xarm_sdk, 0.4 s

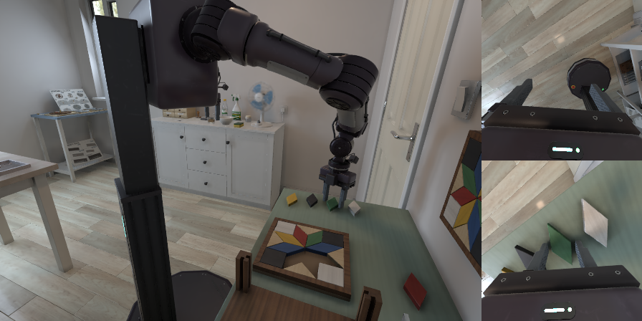R 485 -299 20, 0 0 -100, 10 -100 0, 51. L 340 366 244, 0 0 -100, 0 -100 0, 110. Base. Camera -201 -740 442, 51 79 -34, 84 -54 1
right.set_servo_cartesian([485.3, -299.4, 19.8, 180.0, 0.0, 5.6])
right.set_gripper_position(395)
left.set_servo_cartesian([339.6, 365.6, 243.8, 179.9, 0.1, 0.0])
left.set_gripper_position(850)
base.move(0.0, 0.0, 0.0)

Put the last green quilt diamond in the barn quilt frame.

right.set_servo_cartesian([485.8, -299.2, 18.0, 180.2, -0.1, 5.6])
left.set_servo_cartesian([339.1, 365.6, 243.9, 180.0, 0.0, 0.0])
